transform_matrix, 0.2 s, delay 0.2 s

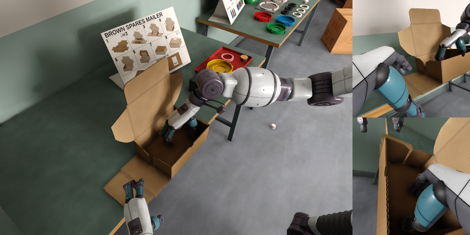R 627 14 802, 0 0 -100, 53 85 0, 68, tips 22 13 153, 30 102 154, 6 101 154. L 544 293 830, 31 -59 -75, -82 23 -52, 106, tips 21 5 154, 30 -121 155, 6 -121 154. Base. Camera 296 481 1540, 41 -54 -74, -80 -60 0
right matrix: -0.850 0.527 -0.001 0.627 0.527 0.850 0.004 0.014 0.003 0.003 -1.000 0.802; gripper: 0.068; thumb: 0.022 0.013 0.153; index: 0.030 0.102 0.154; middle: 0.006 0.101 0.154
left matrix: -0.482 -0.819 0.311 0.544 -0.774 0.232 -0.589 0.293 0.410 -0.525 -0.746 0.830; gripper: 0.106; thumb: 0.021 0.005 0.154; index: 0.030 -0.121 0.155; middle: 0.006 -0.121 0.154
base: 0.000 0.000 0.000

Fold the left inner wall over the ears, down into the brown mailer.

right matrix: -0.851 0.526 0.002 0.626 0.526 0.851 0.011 0.013 0.004 0.010 -1.000 0.791; thumb: 0.022 0.014 0.153; middle: 0.006 0.103 0.155
left matrix: -0.637 -0.624 0.453 0.508 -0.746 0.352 -0.565 0.321 0.193 -0.698 -0.690 0.802; gripper: 0.105; thumb: 0.021 0.004 0.154; middle: 0.006 -0.120 0.154
